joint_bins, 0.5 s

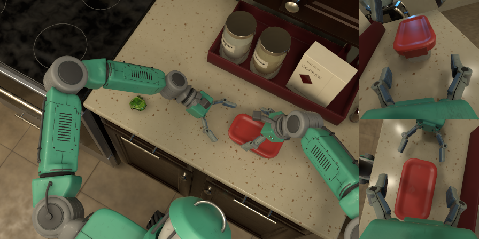R joints 121 12 49 84 -24 -45 121, 549 0 103, -3 51 -86, 100 6 0, 116. L joints 101 38 54 95 10 -32 71, 543 86 35, 6 -92 -40, -100 -6 0, 116. Torso joints 309. Base. Camera 72 -30 1287, 30 19 -94, 54 -84 1

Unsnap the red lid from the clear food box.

118 114 123 124 128 142 129 255 117 106 137 120 137 142 126 255 128 128 128 128
